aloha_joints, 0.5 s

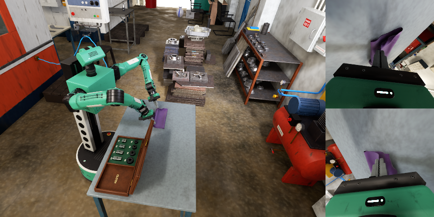R joints 114 1 -130 109 -119 49 18, 560 65 820, 53 15 -84, -80 -23 -55, 2. L joints 94 80 -118 132 47 -29 161, 498 277 821, 58 -44 -68, 80 13 59, 2. Torso joints 528. Base. Camera 1045 -1007 1899, -28 74 -62, 92 38 4
[1.637, 1.400, -2.055, 2.308, 0.822, -0.505, 2.819, 0.02, 1.998, 0.025, -2.265, 1.902, -2.083, 0.848, 0.310, 0.02, 0.528, 0.000, 0.000, 0.000]

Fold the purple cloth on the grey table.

[1.574, 1.400, -2.060, 2.319, 0.645, -0.481, 2.840, 0.12, 1.932, 0.042, -2.249, 1.931, -2.205, 0.920, 0.381, 0.13, 0.528, 0.000, 0.000, 0.000]
